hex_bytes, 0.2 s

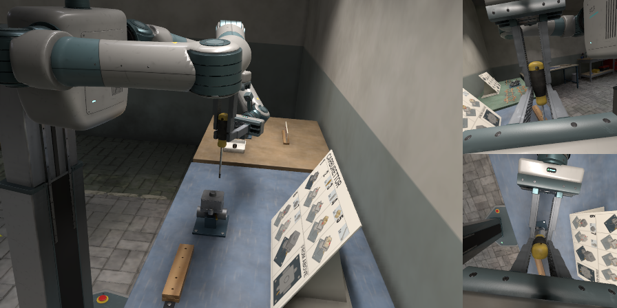R -1 349 1087, -1 100 -2, 89 0 -45, 33. L 1 379 1090, -45 -1 -89, -89 0 45, 31. Base. Camera 660, 2 37 93, 100 -6 0

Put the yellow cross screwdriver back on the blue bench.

808801802800800800908800800800800800800D56800800800
